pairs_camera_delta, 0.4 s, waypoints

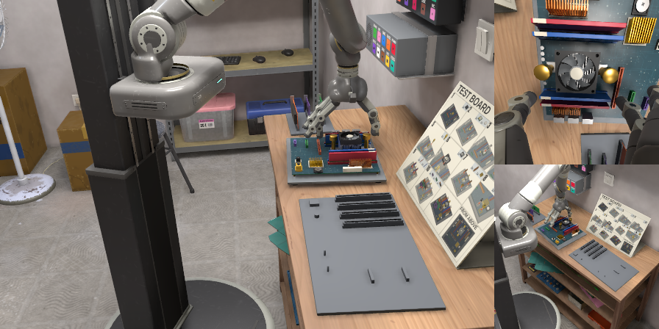R 302 -103 1563, 8 89 45, -100 4 9, 142, tips 0 -84 176, 30 119 161, 0 81 178, -30 121 159. Base. Camera 717, -7 -89 -46

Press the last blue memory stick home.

position x=-1 y=-10 z=-5 rotation rx=+0.2 ry=-0.3 rz=+0.7 grip=+1 thumb thumb_x=+0 thumb_y=+0 thumb_z=+0 index index_x=+0 index_y=+5 index_z=-4 middle middle_x=+0 middle_y=+0 middle_z=+0 ring ring_x=+0 ring_y=+3 ring_z=-3 | base forward=+0 left=+0 turn_left=+0.0
